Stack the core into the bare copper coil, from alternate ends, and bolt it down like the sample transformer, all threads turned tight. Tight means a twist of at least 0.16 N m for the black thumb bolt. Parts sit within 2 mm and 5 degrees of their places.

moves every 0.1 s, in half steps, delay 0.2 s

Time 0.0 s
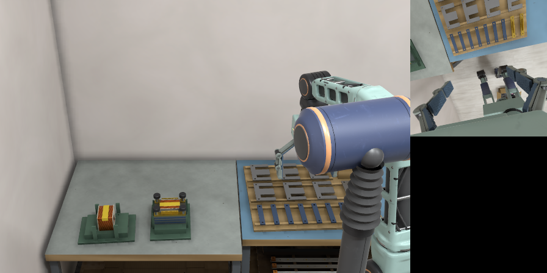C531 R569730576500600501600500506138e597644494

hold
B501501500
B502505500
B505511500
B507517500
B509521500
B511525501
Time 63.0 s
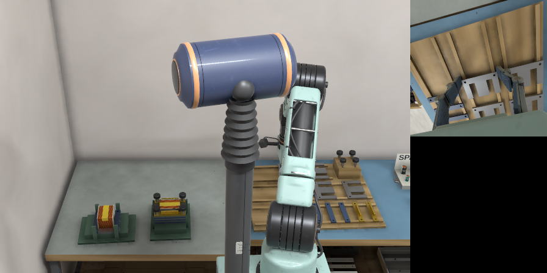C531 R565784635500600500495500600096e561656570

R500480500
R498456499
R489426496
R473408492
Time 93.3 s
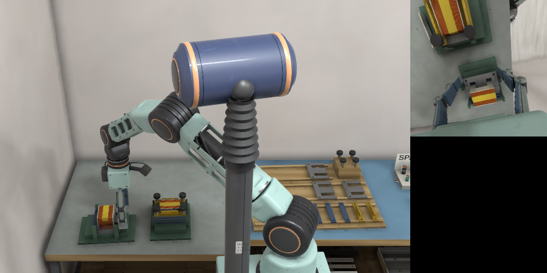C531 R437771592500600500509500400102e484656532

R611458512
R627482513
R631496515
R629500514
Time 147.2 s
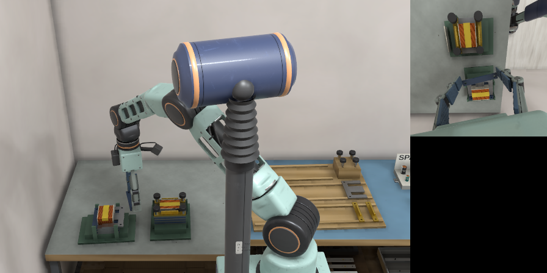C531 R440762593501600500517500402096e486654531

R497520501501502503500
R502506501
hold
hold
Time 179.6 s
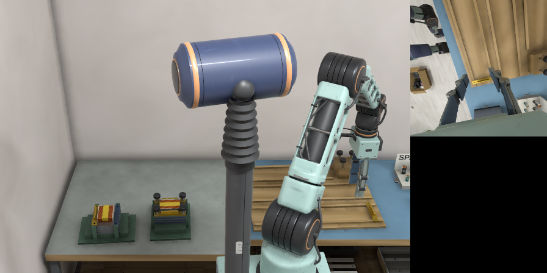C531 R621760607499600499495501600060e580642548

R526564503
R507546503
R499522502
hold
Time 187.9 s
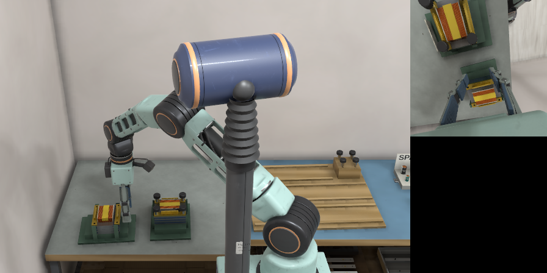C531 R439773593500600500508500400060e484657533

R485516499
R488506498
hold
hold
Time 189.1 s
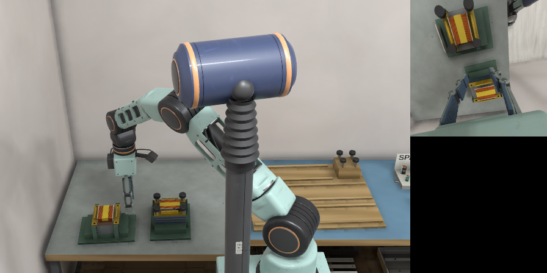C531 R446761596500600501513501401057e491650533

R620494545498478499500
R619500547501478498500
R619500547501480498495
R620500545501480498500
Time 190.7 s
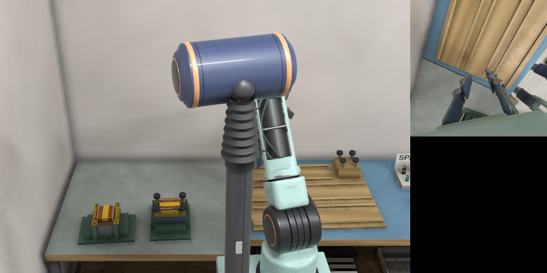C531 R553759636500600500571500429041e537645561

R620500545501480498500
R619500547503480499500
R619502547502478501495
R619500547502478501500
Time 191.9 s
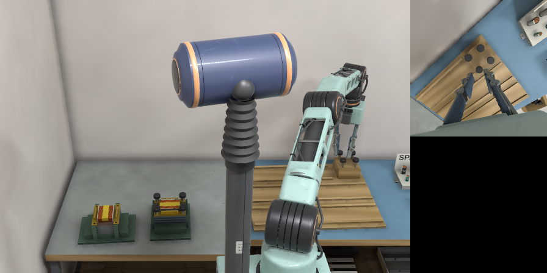C531 R616762659501600501592500461031e576680581

hold
R503514503
R505526504
R503532503
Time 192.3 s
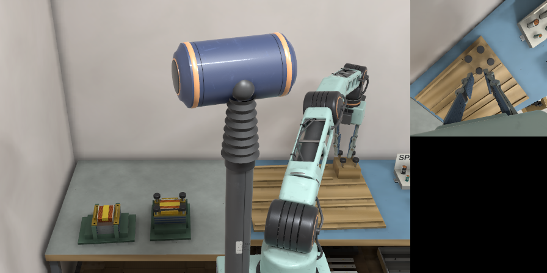C531 R616762660501600502592500461031e576681581

R501526503
R500518500
hold
R500500500
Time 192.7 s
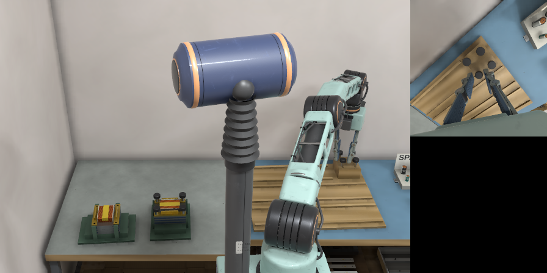C531 R616768660501600502592500461031e577684582

hold
R500500500500500500482
hold
hold
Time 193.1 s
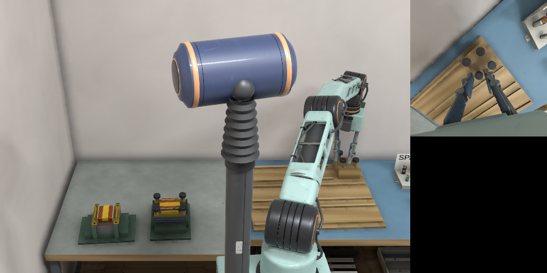C531 R616768660501600502592500461028e577683582

hold
hold
hold
hold
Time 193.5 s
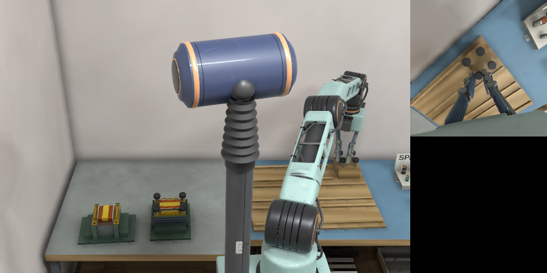C531 R616768660501600502592500461021e577683582

hold
R500480500
R500456500
R500426500
R493408497
R459410489500492500500
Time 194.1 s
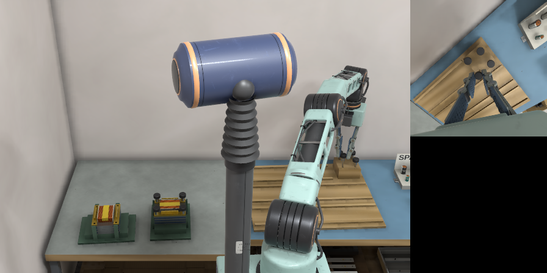C531 R616759660501600502592500461021e577680580

R421430477498484499500
R392460468498480499500
R382488462497478501500
R376500460499476502500
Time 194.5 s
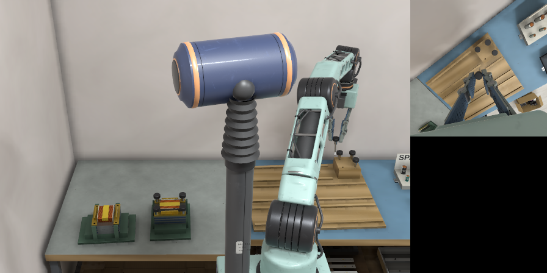C531 R601744656501600502596500471021e566663574

R374500461500476500500
R374500461498476499500
R374500461497476501500
R375500462497478501500
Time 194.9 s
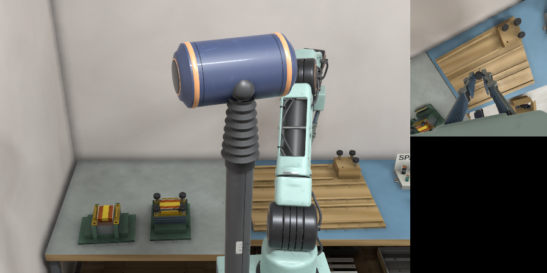C531 R573744648501600502599499489021e552648565

R375498462499478502500e449472466
R375500462499476502500
R377500463499476502500
R375500462498476499500
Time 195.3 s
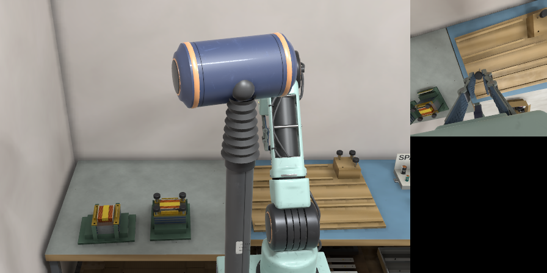C531 R545744639500600502600500507021e541641557

R375500462498476499500
R374500461499476502500
R375500462499478502500
R375498462499476502500
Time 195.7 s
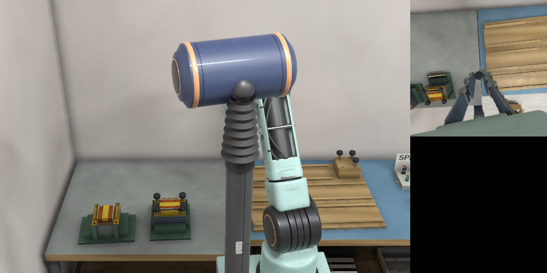C531 R517744631500600502597499525021e533639551

R375500462499476502500
R375500462500476500500
R375500464500476500500
R375502464499476502500
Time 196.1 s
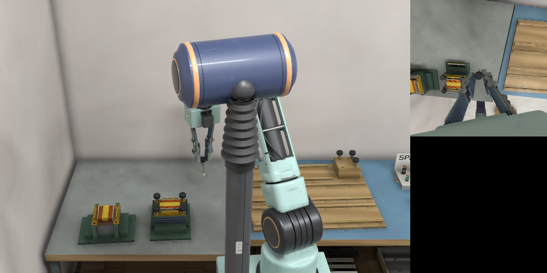C531 R489744623500600502591500542021e524640549

R375502462499478502500
R375500462499476502500
R375500462501476503500
R375500462501476503500
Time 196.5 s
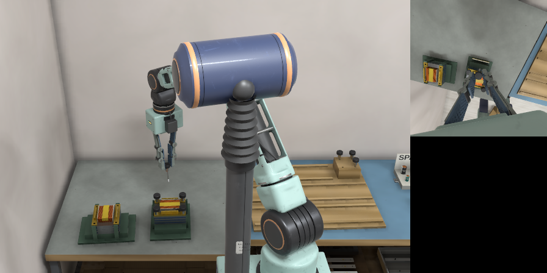C531 R462744615499600501581500558021e513645549

R374500461500476500500
R375500462500476500500
R379504463501478503500
R392518468501480503500
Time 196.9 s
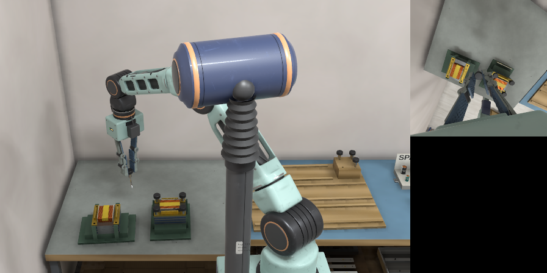C531 R434744607500600501570500572021e498655550

R412534473499482502500
R446540484499490502500
R479536494
R496520500
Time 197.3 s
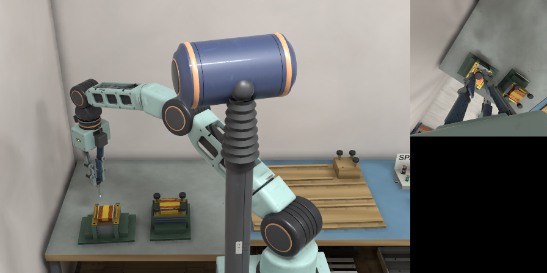C531 R415750601499600501560500580021e486668550

hold
R500500500
hold
R500500500500498500500
R500502500
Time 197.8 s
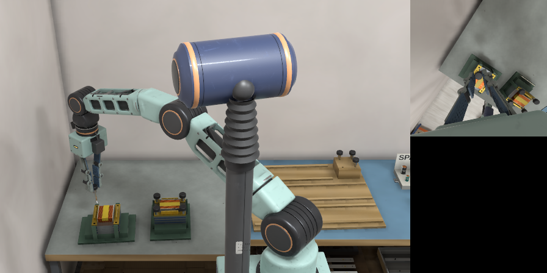C531 R414753601498600501560501580021e486669550

R500504500499500502500
R499506502497500503500
R501504503497500503500
R501504503497500503500
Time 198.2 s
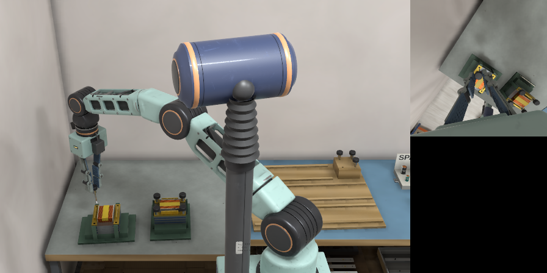C531 R414753601497600500560501580021e486669551

R500504500
R500506500499500502500
R500508500499500502500
R499508502
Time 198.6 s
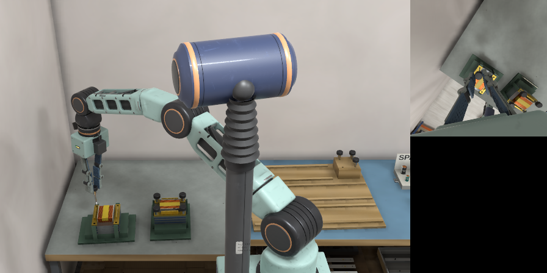C531 R414754601495600498560504580021e487669552

R500510500
R500510500
R500510500
R500510500
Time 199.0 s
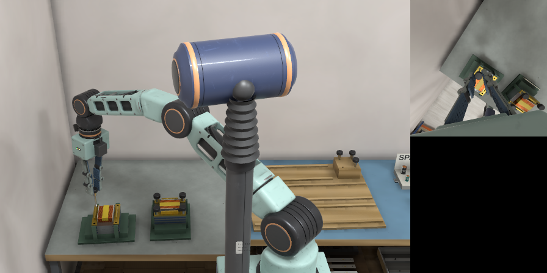C531 R414756601495600498560505580021e487670552

R500510500
R500510500
R500510500
R500510500
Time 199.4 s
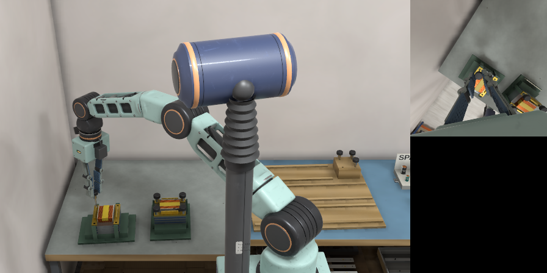C531 R414759601495600498560505580021e487671552

R500510500
R500510500
R500510500
R500510500
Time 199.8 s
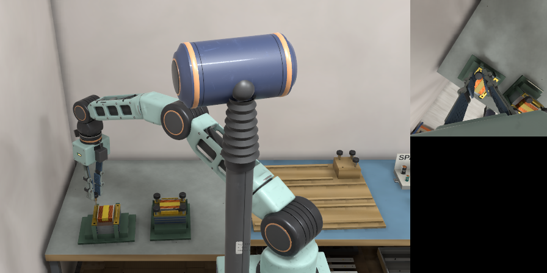C531 R414761601495600498560505580021e487671553

R500510500
R500512500
R500512500
R500510500
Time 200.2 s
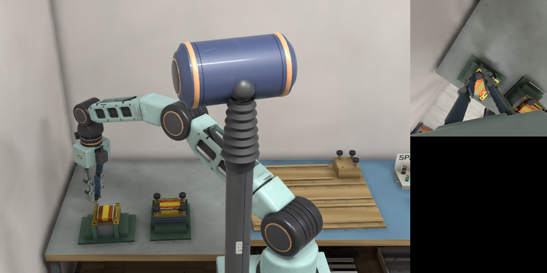C531 R414763601495600498560505580021e486672553

R500510500
R500510500
R500510500
hold
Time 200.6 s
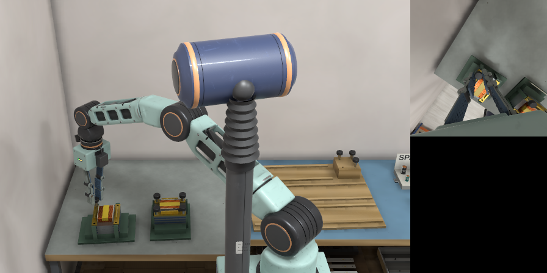C531 R414766601495600498560505580021e486673553

hold
R500500500
hold
hold
hold
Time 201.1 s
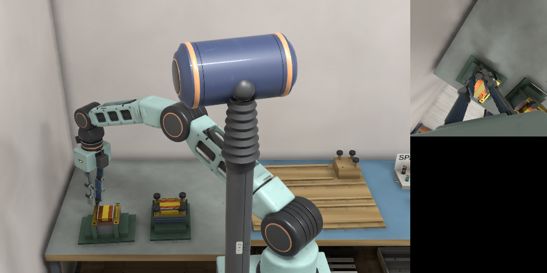C531 R414766601495600498560505580021e486673553

R500500500500500500513
hold
hold
hold
hold
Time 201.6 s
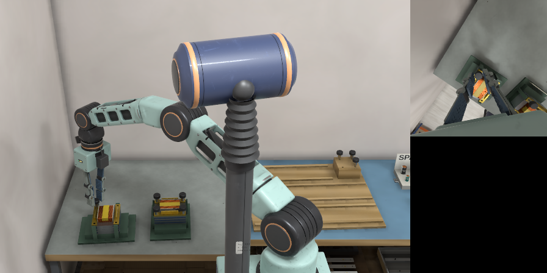C531 R414766601495600498560505580034e486673553

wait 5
R502484501
R509470503500502500500
R538466512500508500500
R573474521500514500500
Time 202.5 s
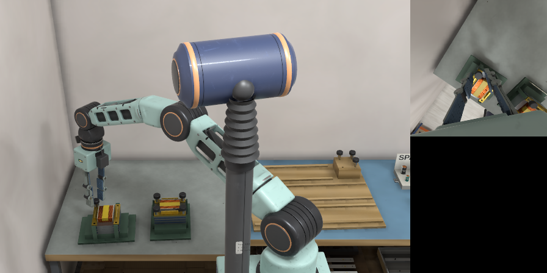C531 R415764601495600498560505580034e487671553

R602484530500520500500
R616494533500522500500
R620500534502522501500
R623500535502522501500
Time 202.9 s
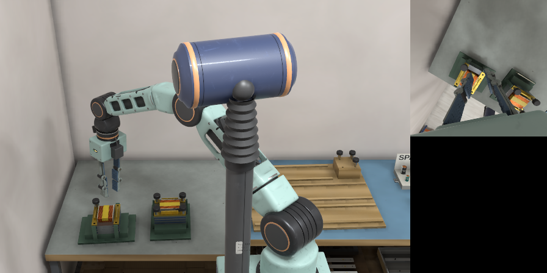C531 R432759606494600499569504572034e500657553

R623498535501524498500
R622500535501524498500
R620500534501522498500
R622498535501522498497
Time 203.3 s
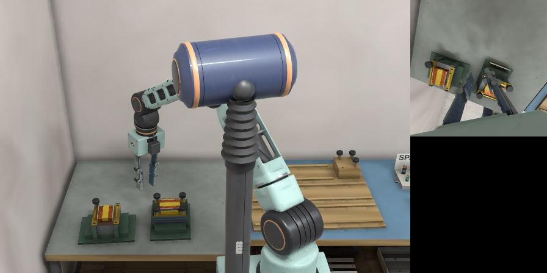C531 R459759614494600502581504559034e513647553

R621498537501522498500
R621500537501522498500
R622500535503524499500
R622500535503524499500
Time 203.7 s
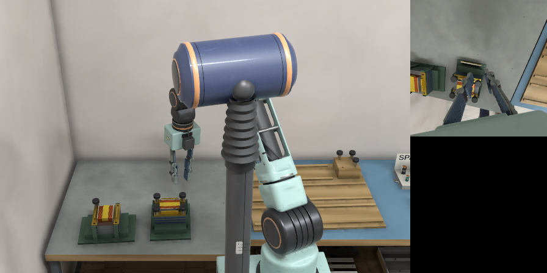C531 R486759621495600503589503545031e525642553

R620500534500522500500
R619500536501522498500
R622500535501522498500
R622500535503524499500
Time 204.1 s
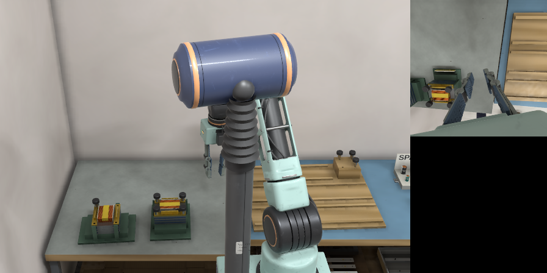C531 R513759629495600505596503528031e535641555

R623500535503524499500
R620500534501522498500
R622500535501522498500
R621500537503524499500
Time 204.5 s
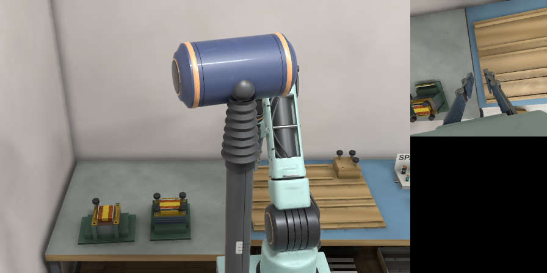C531 R540759636497600507599502511031e544642558

R622500535503524499500
R621500537501522498500
R619502536501522498500
R622502535503522497500
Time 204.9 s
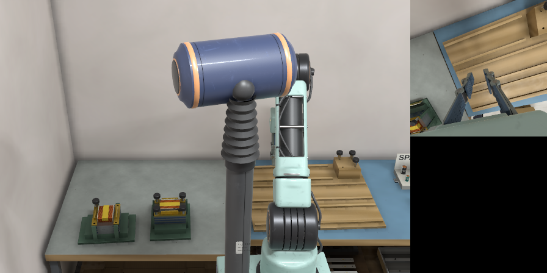C531 R567759644499600508600502493031e554648564

R622500535503522497500
R622500535503524499500
R620502534501524498500
R618500533501522496497
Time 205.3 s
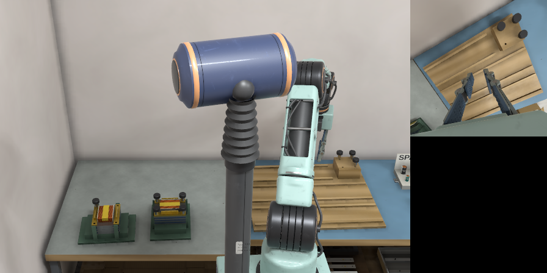C531 R594759651501600509597501476031e565657571

R607502534503520497500
R594506529503518499500
R568512519503512499500
R542512514503506499500
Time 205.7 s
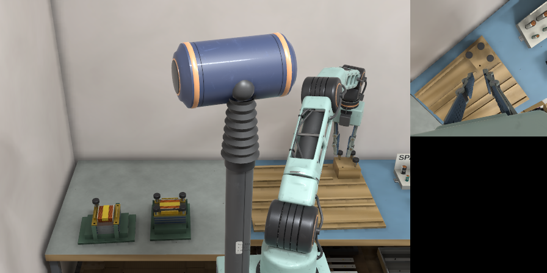C531 R619759658504600509592500460028e577673577

R516506508501504498500
hold
hold
hold
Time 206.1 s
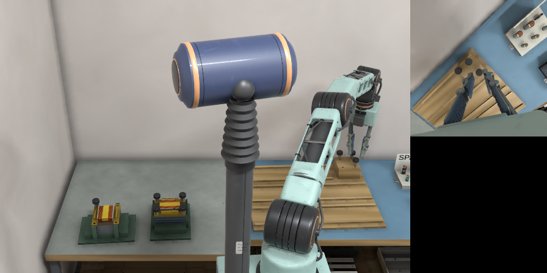C531 R627761660504600509590500456028e581680578

R502514501
R500528500
R501534498
R500528500
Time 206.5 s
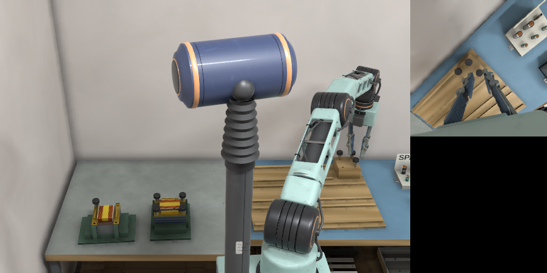C531 R627763660505599509590500456028e581680579

R500516500
R500506500
hold
hold
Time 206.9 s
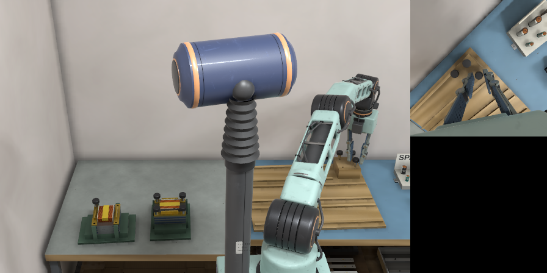C531 R627768660505599509590500456028e581682579

R500500500500500500484
hold
hold
hold
hold
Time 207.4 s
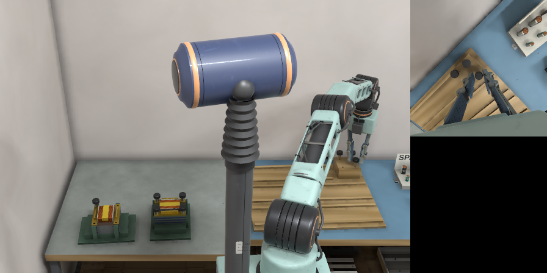C531 R627768660505599509590500456022e581682579

hold
hold
hold
R500480500
R500456500
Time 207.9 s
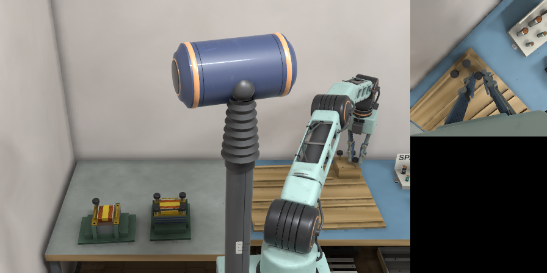C531 R627769660505599509590500456021e581682579

R500424500
R493408497500498500500
R461410483500492500500
R426428470500484500500
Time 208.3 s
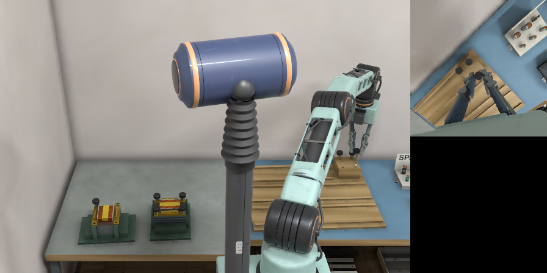C531 R627754660505599509590500456021e580676577

R398458460500478500500
R385486453497476501500e428410454
R380500449497476501500e432424453
R378502448497476501500
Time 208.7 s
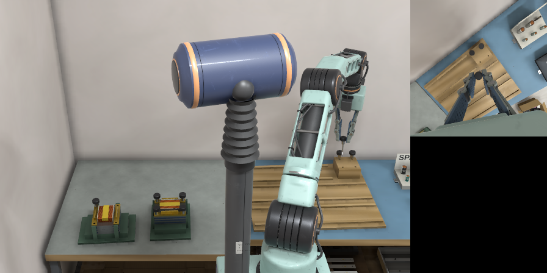C531 R606744652503599511595500470021e567654568

R378502448497474501500
R378500450497474501500
R378500448497474501500
R378500448498474499500
